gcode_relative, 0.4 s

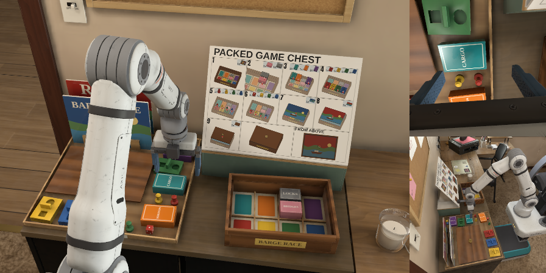R 537 -60 94, -1 -1 -100, 1 -100 1, 106. Base. Camera -395 -282 1007, 76 12 -64, 15 -99 0

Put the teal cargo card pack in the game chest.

G91 G1 X7.8 Y22.9 Z-12.1 A0.2 B0.0 C-0.3 S105.9
